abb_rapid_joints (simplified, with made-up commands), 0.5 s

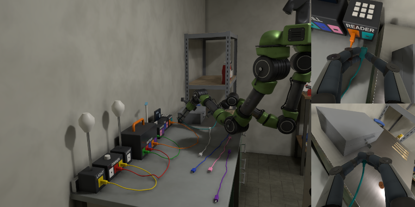R joints -28 5 117 -10 -71 97, 609 -86 76, 78 -45 -43, -25 -86 45, 0, tips 0 -9 145, 12 -3 142, -12 15 147. L joints -17 28 90 1 -66 124, 739 85 58, 51 37 -77, 54 -84 -5, 9, tips 0 13 144, 12 -13 146, -12 -14 146. Torso joints 565. Base. Camera -393 1428 526, 70 -69 -20, -70 -71 -4
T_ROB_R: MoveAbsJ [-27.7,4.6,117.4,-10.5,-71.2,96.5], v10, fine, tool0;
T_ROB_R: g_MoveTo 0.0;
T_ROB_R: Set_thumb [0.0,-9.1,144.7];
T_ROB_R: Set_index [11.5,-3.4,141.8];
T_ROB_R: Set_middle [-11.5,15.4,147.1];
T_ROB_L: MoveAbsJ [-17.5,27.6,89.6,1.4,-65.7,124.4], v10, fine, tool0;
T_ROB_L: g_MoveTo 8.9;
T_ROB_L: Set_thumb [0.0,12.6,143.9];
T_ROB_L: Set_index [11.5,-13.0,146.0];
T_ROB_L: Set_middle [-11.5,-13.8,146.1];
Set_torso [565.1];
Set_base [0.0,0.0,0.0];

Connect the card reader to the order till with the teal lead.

T_ROB_R: Set_thumb [0.0,3.7,139.2];
T_ROB_R: Set_index [11.5,-5.4,140.8];
T_ROB_R: Set_middle [-11.5,-6.4,137.0];
T_ROB_L: MoveAbsJ [-10.9,42.2,71.1,17.3,-80.3,127.6], v150, fine, tool0;
T_ROB_L: g_MoveTo 0.0;
T_ROB_L: Set_thumb [0.0,-11.3,132.3];
T_ROB_L: Set_index [11.5,9.9,134.1];
T_ROB_L: Set_middle [-11.5,11.1,133.6];
